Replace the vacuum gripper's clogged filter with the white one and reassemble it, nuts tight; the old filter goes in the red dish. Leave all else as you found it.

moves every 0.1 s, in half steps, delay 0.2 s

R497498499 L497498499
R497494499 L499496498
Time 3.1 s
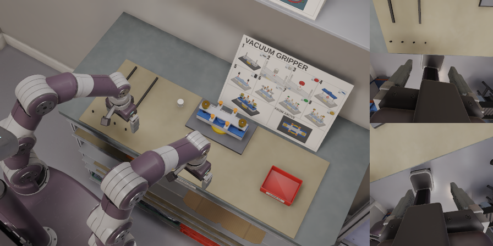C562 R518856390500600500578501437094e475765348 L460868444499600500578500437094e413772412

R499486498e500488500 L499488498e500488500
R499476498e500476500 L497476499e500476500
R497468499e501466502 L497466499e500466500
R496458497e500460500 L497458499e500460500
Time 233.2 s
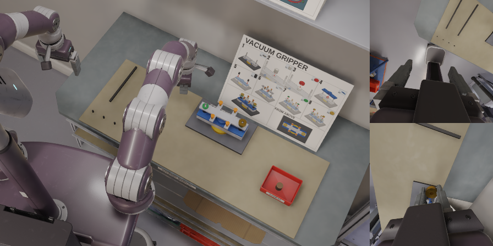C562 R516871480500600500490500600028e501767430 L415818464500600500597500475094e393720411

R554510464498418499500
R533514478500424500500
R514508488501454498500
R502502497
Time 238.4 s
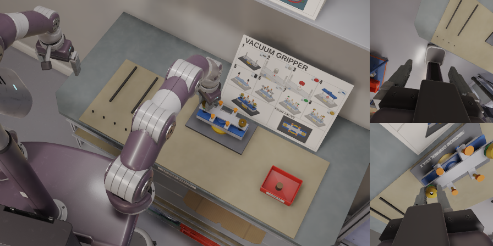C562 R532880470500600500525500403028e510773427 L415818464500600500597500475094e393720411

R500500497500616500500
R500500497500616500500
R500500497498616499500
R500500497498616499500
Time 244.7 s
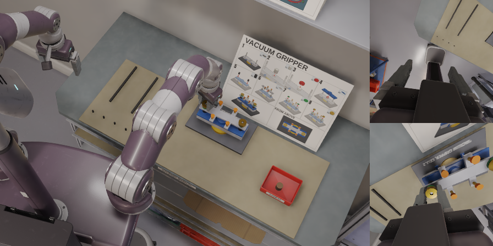C562 R532880471500600500546500411029e510773427 L415818464500600500597500475094e393720411

R497498498500606500500
R497498498500606500500
R498498499500606500500
R498498499500606500500
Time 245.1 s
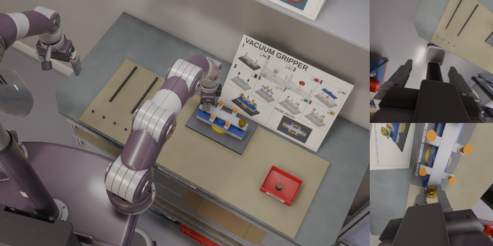C562 R532880470500600500466500406029e510773427 L415818464500600500597500475094e393720411

R498498499500606500500
R498498499500606500500
R498498499500606500500
R498498499500606500500
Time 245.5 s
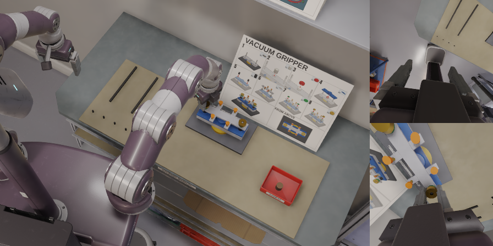C562 R532880470500600500412500452029e510773427 L415818464500600500597500475094e393720411

R498498499498596499500
R498498499498556499500
hold
R498498499501502498500
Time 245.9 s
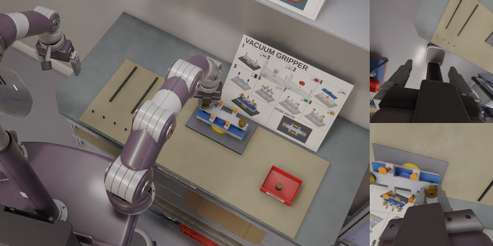C562 R532880470500600499403500523029e510773428 L415818464500600500597500475094e393720411

hold
hold
R498498499501500498510
R498498499501500498507
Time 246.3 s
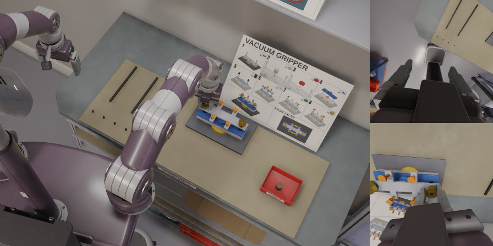C562 R532880470500600500403500526029e510773427 L415818464500600500597500475094e393720411

hold
hold
R498496499500488500500
R498496499500446500500
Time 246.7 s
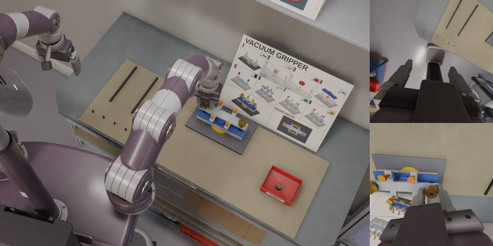C562 R532880470500600500403500526036e510773427 L415818464500600500597500475094e393720411

R498498499500404500500
R498498499500388500500
R498498499500386500500
R500498497500386500500
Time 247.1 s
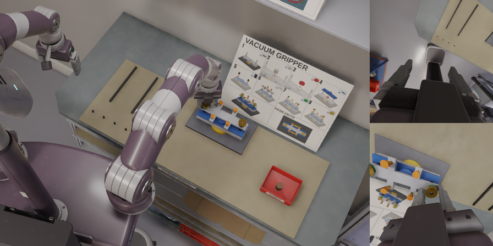C562 R532880471500600500406500465036e510773427 L415818464500600500597500475094e393720411

R500498497499386502500
R498498499499386502500
R498498499500386500500
R498498499500386500500
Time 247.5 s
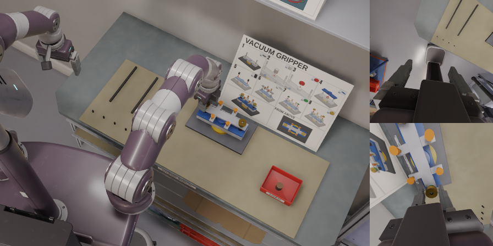C562 R532880471500600500468500405036e510773428 L415818464500600500597500475094e393720411

R498498499500386500500
R498498499500386500500
R500498497499386502500
R500498497499386502500
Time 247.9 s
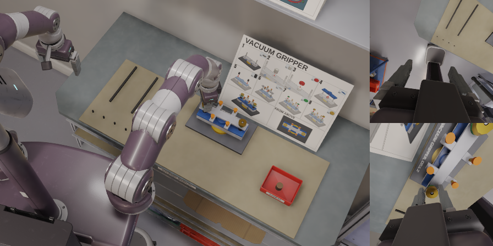C562 R532880471500600500543500410036e510773427 L415818464500600500597500475094e393720411

R497498498500386500500
R497498498500386500500
R498496499500386500500
R498496499500386500500
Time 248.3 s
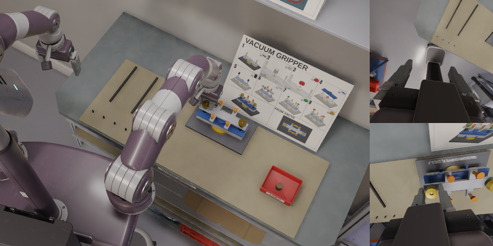C562 R532880471500600500597500476036e510773427 L415818464500600500597500475094e393720411

R498498499500386500500
R498498499500386500500
R500498497500396500484
R498498496500440500500
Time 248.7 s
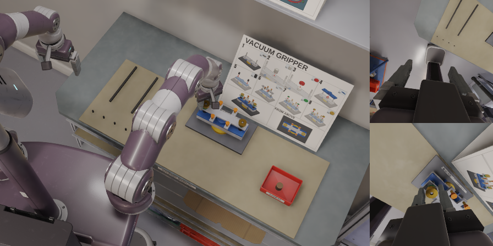C562 R532880471500600500573500569036e510773428 L415818464500600500597500475094e393720411

R498498499500482500500
hold
R498498499500512500500
R498498499500554500504
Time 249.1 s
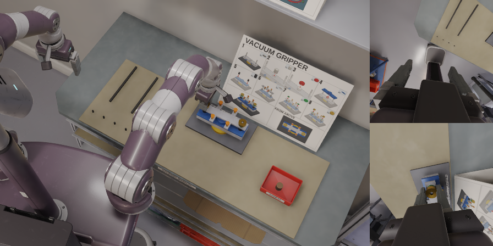C562 R532880471500600500551500586027e510773428 L415818464500600500597500475094e393720411

R498498499500596500500
R498498499500612500500
R498498499501614498500
R498498499501614498500
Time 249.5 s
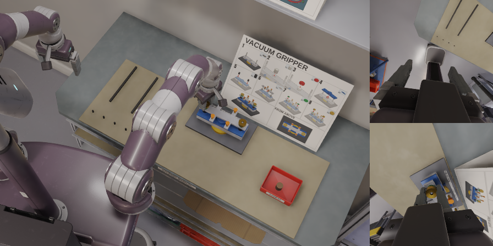C562 R532880471499600500592501540027e510773427 L415818464500600500597500475094e393720411

R498498499500614500500
R498498499500614500500
R498498499500614500500
R498498499498614499500
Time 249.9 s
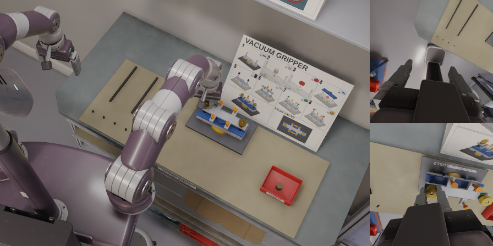C562 R532880471499600500594501465027e510773427 L415818464500600500597500475094e393720411

R498498499498614499500
R498498499501614498500
R498498499501614498500
R498498499500614497500
